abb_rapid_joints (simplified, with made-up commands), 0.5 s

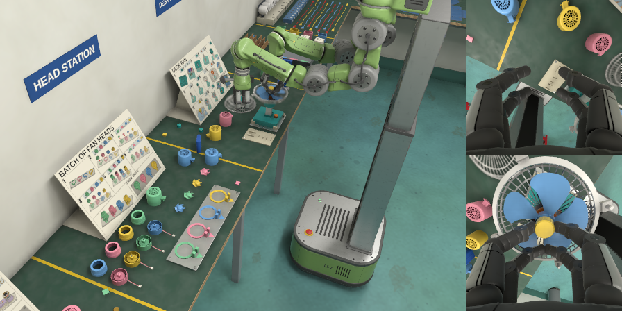R joints -26 -10 54 66 128 138 -53, 459 -7 186, 3 3 -100, -89 -46 -4, 20, tips 19 -17 146, 18 19 146, -18 6 141, -18 -5 141. L joints 2 -6 63 52 125 142 -117, 526 215 219, 0 0 -100, 50 -87 0, 39, tips 18 28 146, 18 -27 147, -18 -28 146, -18 28 147. Torso joints 824. Base. Camera 3 1636 1197, 28 -72 -64, -92 -38 3
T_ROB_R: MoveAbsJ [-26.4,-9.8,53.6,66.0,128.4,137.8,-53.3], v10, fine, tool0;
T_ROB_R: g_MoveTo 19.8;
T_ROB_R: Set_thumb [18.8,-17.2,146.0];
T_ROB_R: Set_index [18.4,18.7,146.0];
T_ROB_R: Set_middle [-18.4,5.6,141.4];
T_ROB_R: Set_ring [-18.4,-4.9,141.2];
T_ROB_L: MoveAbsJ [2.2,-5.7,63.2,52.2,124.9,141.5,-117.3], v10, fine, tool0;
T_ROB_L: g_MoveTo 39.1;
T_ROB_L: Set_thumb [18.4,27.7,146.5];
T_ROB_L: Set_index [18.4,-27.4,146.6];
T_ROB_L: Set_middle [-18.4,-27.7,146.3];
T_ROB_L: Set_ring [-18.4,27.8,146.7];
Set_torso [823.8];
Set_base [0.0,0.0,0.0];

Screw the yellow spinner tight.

T_ROB_R: MoveAbsJ [-26.5,-1.5,42.6,70.8,122.2,142.4,2.7], v100, fine, tool0;
T_ROB_R: g_MoveTo 5.3;
T_ROB_R: Set_thumb [18.8,4.1,136.4];
T_ROB_R: Set_index [18.4,-13.3,130.5];
T_ROB_R: Set_middle [-18.4,-11.0,132.5];
T_ROB_R: Set_ring [-18.4,11.5,132.2];
T_ROB_L: MoveAbsJ [2.2,-5.7,63.2,52.3,124.9,141.5,-117.3], v10, fine, tool0;
T_ROB_L: g_MoveTo 39.4;
T_ROB_L: Set_thumb [18.2,27.2,147.1];
T_ROB_L: Set_index [18.4,-26.8,147.0];
T_ROB_L: Set_middle [-18.4,-28.1,146.2];
T_ROB_L: Set_ring [-18.4,28.1,146.1];
